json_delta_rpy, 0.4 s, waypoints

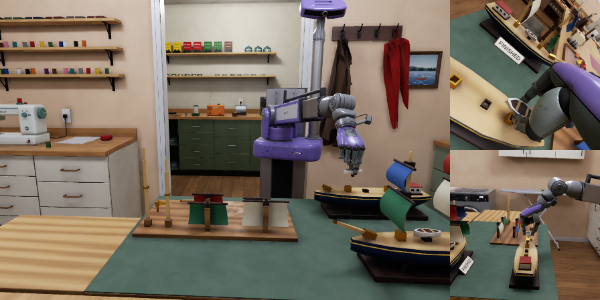R 655 348 146, 0 0 -100, 96 29 0, 3, tips 15 30 122, 16 63 122, 7 32 70, -8 29 65, -17 31 57. Base. Camera 1688 287 406, -92 -33 -20, -34 94 0

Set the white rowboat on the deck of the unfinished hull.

{"arm": {"position": {"x": -11.7, "y": 42.3, "z": -23.6}, "rotation": {"roll": 0.3, "pitch": 0.1, "yaw": 0.1}, "grip": 0.00, "thumb": {"thumb_x": 1.6, "thumb_y": 16.0, "thumb_z": -5.1}, "index": {"index_x": 1.9, "index_y": -14.3, "index_z": -3.7}, "middle": {"middle_x": -0.1, "middle_y": -0.1, "middle_z": 0.3}, "ring": {"ring_x": -0.2, "ring_y": 0.3, "ring_z": -1.2}, "little": {"little_x": 0.4, "little_y": -0.1, "little_z": 1.4}}}
